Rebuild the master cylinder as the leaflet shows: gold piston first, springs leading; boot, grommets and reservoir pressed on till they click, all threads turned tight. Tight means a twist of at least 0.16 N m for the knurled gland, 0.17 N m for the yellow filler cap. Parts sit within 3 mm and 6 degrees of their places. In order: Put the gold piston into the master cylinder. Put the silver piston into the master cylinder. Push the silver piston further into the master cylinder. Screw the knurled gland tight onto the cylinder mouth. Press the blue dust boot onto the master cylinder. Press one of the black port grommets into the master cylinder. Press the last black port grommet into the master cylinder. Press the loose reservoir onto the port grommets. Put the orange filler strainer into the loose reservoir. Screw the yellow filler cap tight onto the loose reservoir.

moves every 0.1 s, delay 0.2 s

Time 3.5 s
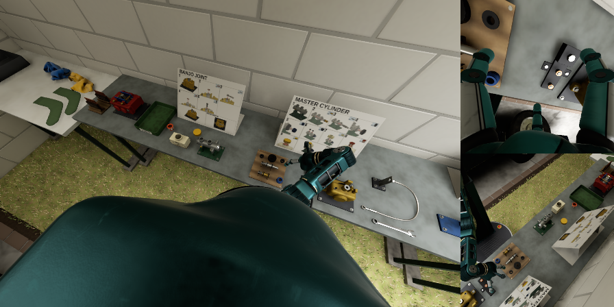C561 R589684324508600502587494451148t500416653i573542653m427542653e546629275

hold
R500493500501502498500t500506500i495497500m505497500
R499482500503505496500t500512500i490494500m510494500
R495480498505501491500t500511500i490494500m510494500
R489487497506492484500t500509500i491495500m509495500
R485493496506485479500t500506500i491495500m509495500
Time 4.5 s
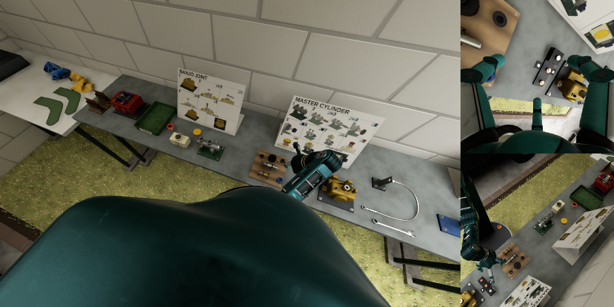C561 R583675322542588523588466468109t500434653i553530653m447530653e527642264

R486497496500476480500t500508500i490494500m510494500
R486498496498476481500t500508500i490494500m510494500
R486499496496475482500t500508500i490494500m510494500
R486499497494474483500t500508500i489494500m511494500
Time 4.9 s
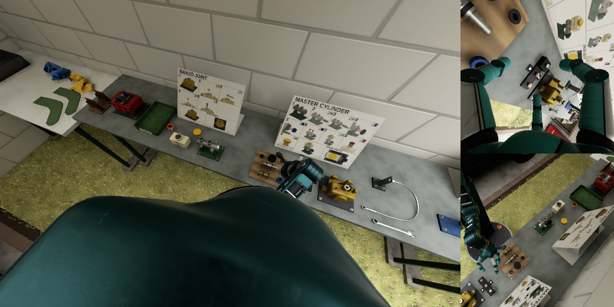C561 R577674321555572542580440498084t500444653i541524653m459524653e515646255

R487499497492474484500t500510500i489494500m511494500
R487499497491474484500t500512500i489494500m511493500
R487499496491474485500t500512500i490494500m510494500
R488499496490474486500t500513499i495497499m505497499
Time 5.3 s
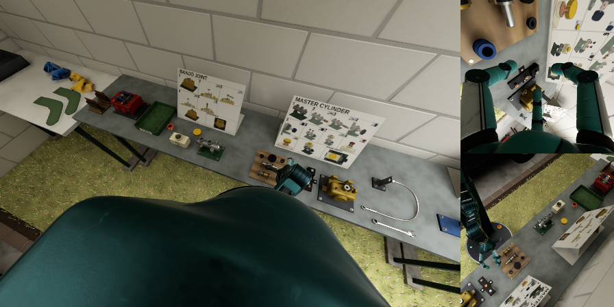C561 R572673320554565554561426529060t500455653i530517653m470517653e510647251

R488500497489474486500t500513499i496498499m504498499
R488500497488474486500t500504499i494497498m506497498
R487500498488474487500t500510496i482490492m517490492
R487500498487475488500t500504500i500500501m500500501
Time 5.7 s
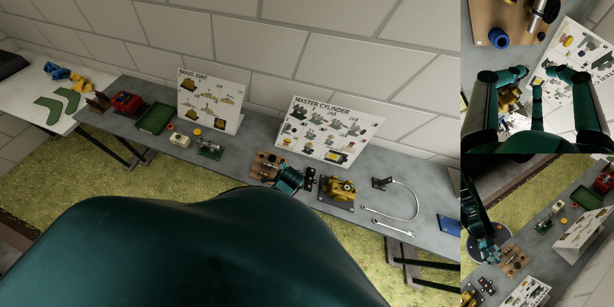C561 R566673318543564564522424561035t500471652i521512652m479512652e505648246

R488501497486475488500t500502501i505503502
R487501497486474488500t500500502
R487501498486474489500m496502501
R487501498485474490500
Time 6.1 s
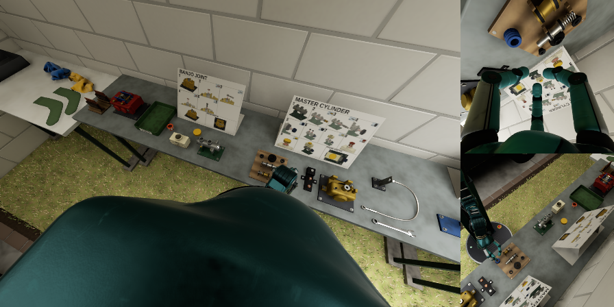C561 R560673317529570565483437576031t500475652i520511652m480511653e503648245

R487502498485475490500
R487503498485475489500
R486503498485475489500
R486504498485475489500
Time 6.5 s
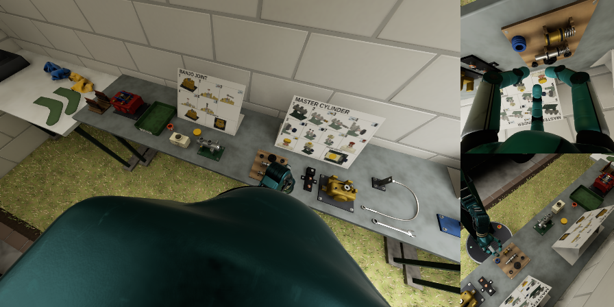C561 R554674316518580557446460574032t500476652i521512652m479512653e503648245

R485505498485475489500
R486505498485476489500
R487505498487477490500
R490504498490482492500
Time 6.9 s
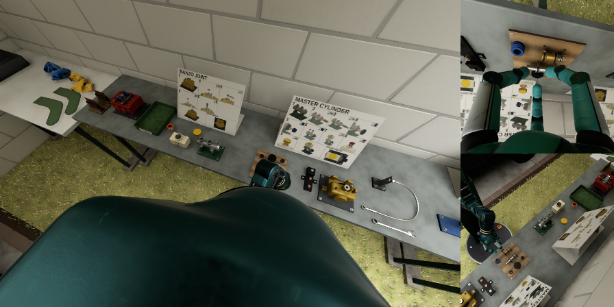C561 R548676315513588545420483557032t500476652i521512652m479512653e502648244

R493503499493487494500
R496501500496493496500
hold
hold
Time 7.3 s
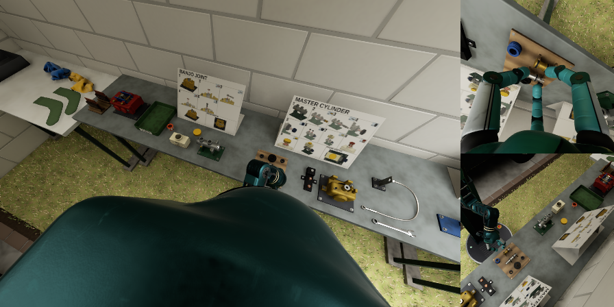C561 R545678314513592536407499537032t500476652i521512652m479512653e502648242

R500502501
R501508504
R501515508
R502521511
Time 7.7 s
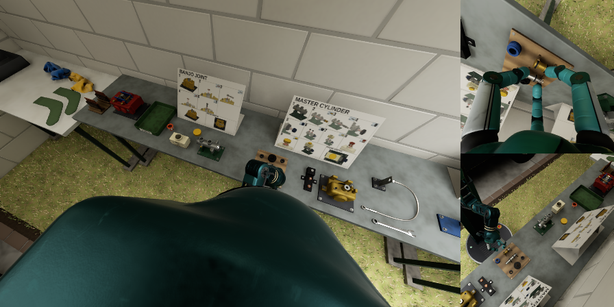C561 R545679315514593535407500537032t500476652i521512652m479512653e502648242

R503524513500499500500
R503522511
R502518508
R501515506
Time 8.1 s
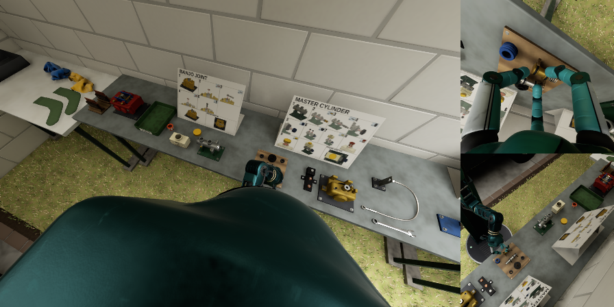C561 R546688320514593535407500536032t500476652i521512652m479512653e502648244

R501512505
R501507503
hold
hold
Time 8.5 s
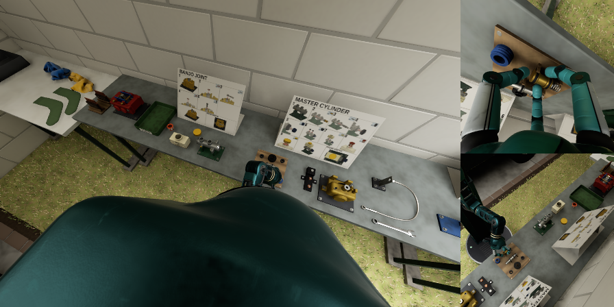C561 R546694322514593535407500536032t500476652i521512652m479512653e503648245

hold
Rt500504500i496498500m505497500
hold
Rt500504500
Rt500504500i496498500m505497499
Rt500504500i496498500m501499499
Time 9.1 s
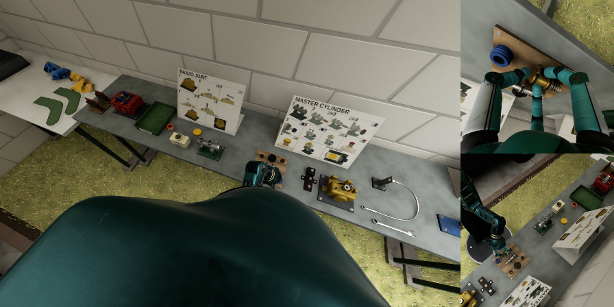C561 R546694322514593535407500536025t500479652i518510652m482510653e503648245

Rt500504500i496498500
Rt500500501i499500500m501499500
Rt500504498i493496497m508495497
Rt500509495i488493493m514492493
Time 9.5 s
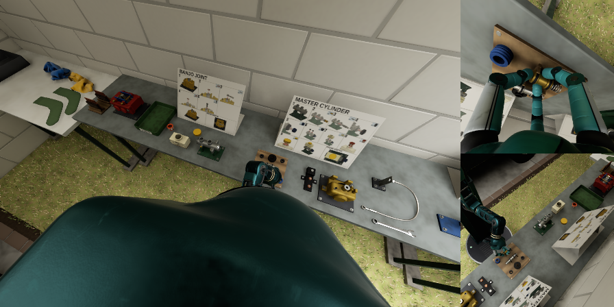C561 R546694322514593535407500536021t500483652i516509653m483510652e503648245

Rt500511494i485492491m515491491
R500495500t500509495i486492492m515492492
R500486500i486492492
R496477501t500509496
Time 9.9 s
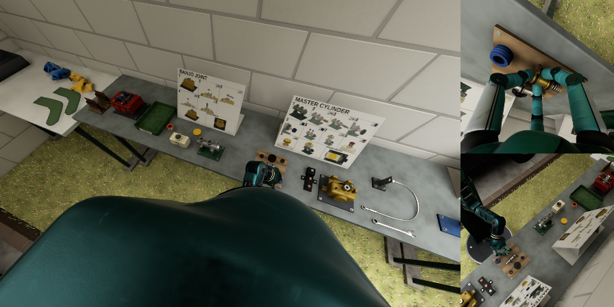C561 R546694322514593535407500536017t500485651i515509652m485509652e503648245

R489473502501500500500i485492492m515491492
R480469505503499500500
R470465507504499499500t500510495i484491491m516491491
R461466510505499499500
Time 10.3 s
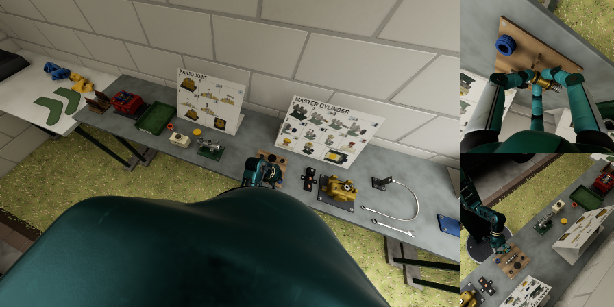C561 R543684322514592536407500536017t500485651i515509652m485509652e503648246

R455470514507498500500i484492491
R453481520508497500500
R452495526509496499500
R454510529509498498500
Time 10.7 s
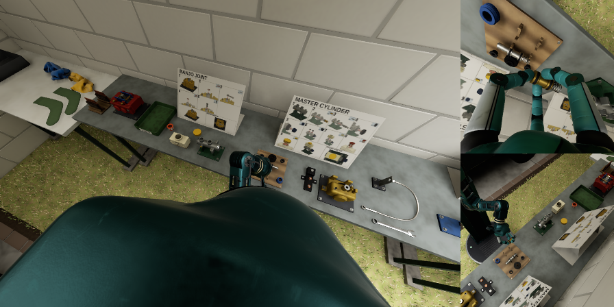C561 R526670328514588545406498533017t500485651i515509652m485509652e502648249

R458523530508501498500
R463530529507502497500
R469530526506503496500
R476526520505503497500
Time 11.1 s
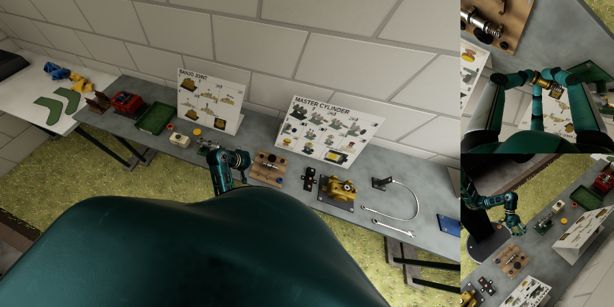C561 R509674339516582554405498532017t500485651i515509652m485509652e499647253

R483519514504502498500
R491511508i484492490
R497504503i484492490
Ri484492491
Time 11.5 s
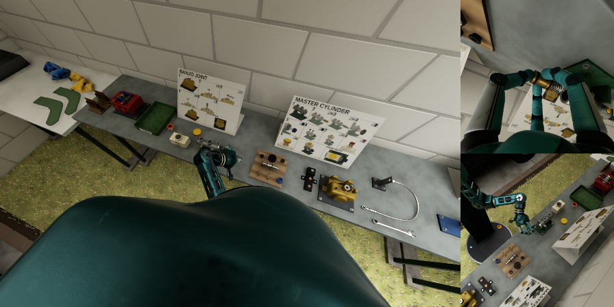C561 R498685348524577560407500536017t500485651i515509652m485509652e495646260

Ri484492491
R500500500i484492491
R499499501i484492491m517492491
R498498503i484492491m517492491
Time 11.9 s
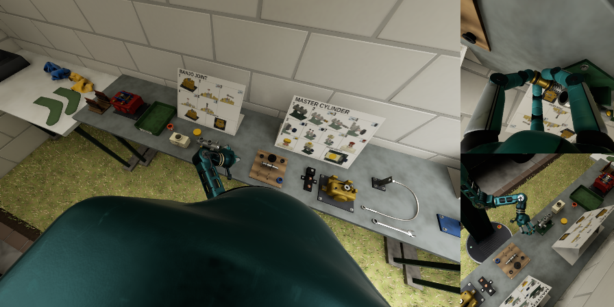C561 R498686349523577560407500536017t500485651i515509652m485509652e495646260

R497498504i484492491m517492491
R497498504i484493491m517492491
R497498504i484493491m517492491
R497497504500499501500i483493491m517492491
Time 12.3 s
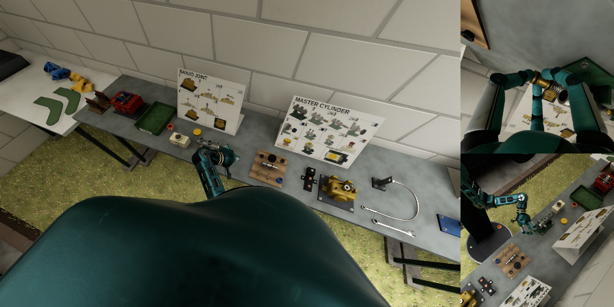C561 R497685350523577560407500536017t500485651i515509652m485509652e494646261

R496497504i483493491m517492491
R496498504i483493491m517492491
R496499504i483493491m517492491
R496498504i483493491m517492491
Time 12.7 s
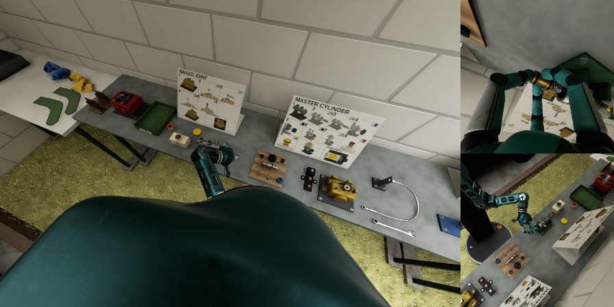C561 R496684351522577560406499535017t500485651i515509652m485509652e493645263

R496498503i483493491m517492491
R495499502i483493491m517492491
R495500502i483493491m517492491
R495500502i483493491m517492491
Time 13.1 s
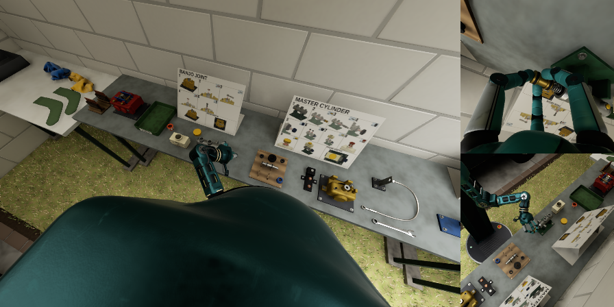C561 R494684353522577560406499535017t500485651i515509652m485509652e492645265

R495500502i483493491m517492491
R494500502i483493491m517492491
R494500502i483493491m517492491
R495499502i483493491m517492491
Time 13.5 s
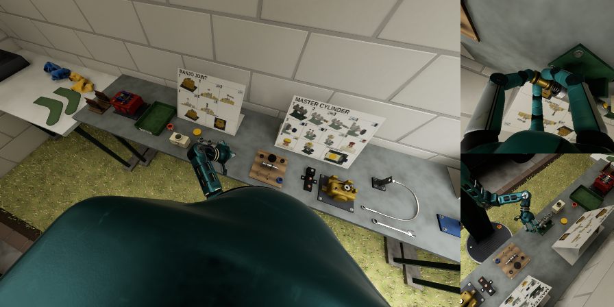C561 R491684354522577560406499535017t500485651i515509652m485509652e491644267

R495499502i483493491m517492491
R494500502500499500500i483493491m517492491
R494500502i483494491m517492491
R495500502i483494491m517492491
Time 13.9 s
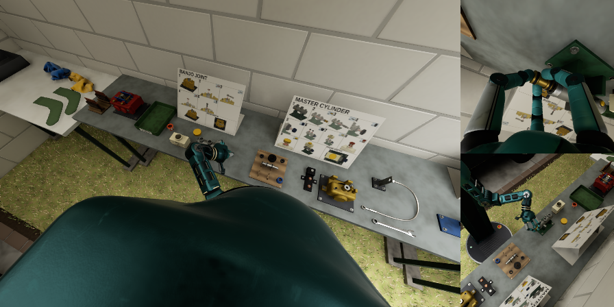C561 R489683355522577560406499535017t500485651i515509652m485509652e489643268

R495500502i483494491m517492491
R495500502i483494491m517492491
R495499502i483494491m517492491
Ri483494491m517493491
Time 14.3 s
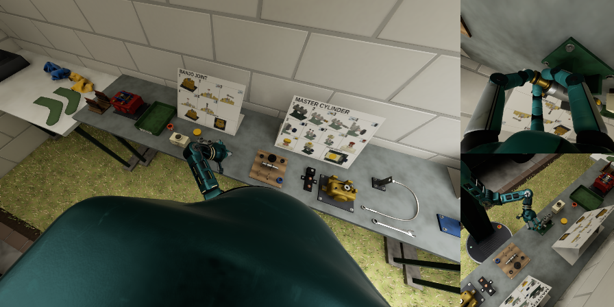C561 R487684356521577560406499534017t500485651i515509652m485509652e489643269

Ri483494491m516493491
Ri483494491m517493491
Ri483494491m517493491
Rt500506500i503502500m497502500
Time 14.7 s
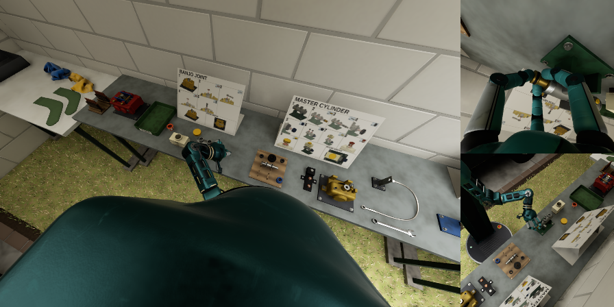C561 R486683356522577560406499535016t500485651i515509652m485508652e488643270

Rt500507499
Ri504502500
Ri504502499m496502499
Rt500504499
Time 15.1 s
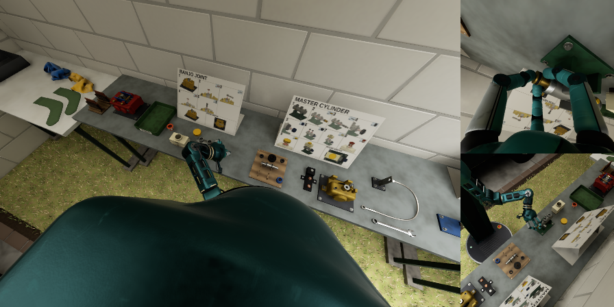C561 R486683356522577560406499535017t500489651i518511652m484509651e488643270

Rt500504499i504502499
Rt500504499m496502500
hold
hold
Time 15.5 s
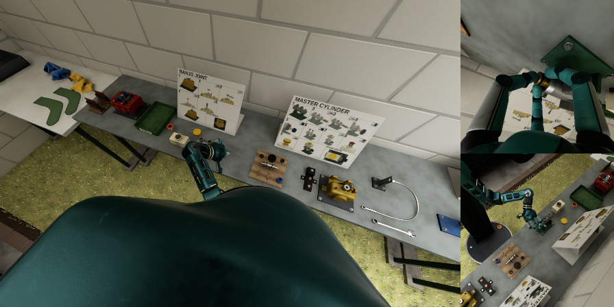C561 R486683356522577560406499535018t500493651i521512650m483510649e488643270

Ri507504502m492505503
Rt500503499i508505502
Ri508505502
Ri506504501m492505503
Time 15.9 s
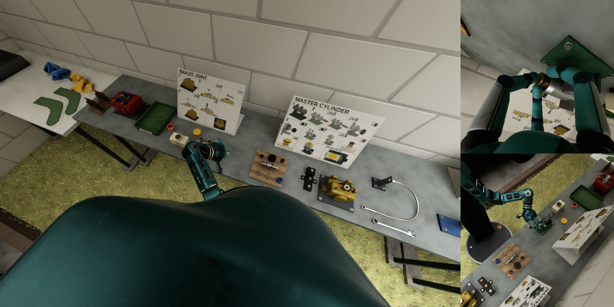C561 R486683356522577560406499535022t500495650i527515652m482511649e488643270

Ri502501500
R502500500t500479503i491495500m498501504
R512498497i490494500m497502504
R524496492499500500500m499501503
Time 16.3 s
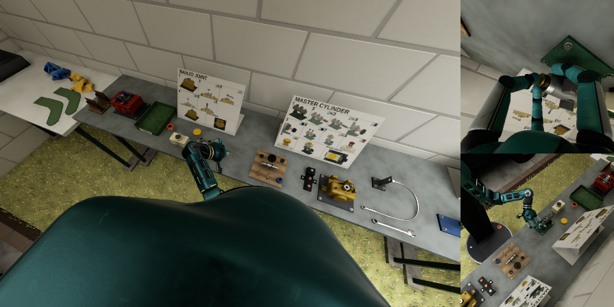C561 R486683356522577560406499535025t500496650i531518652m481511650e488643270

R533493488498500501500m501500500
R541491485495500503500
R549490482491499506500
R555491480488499506500
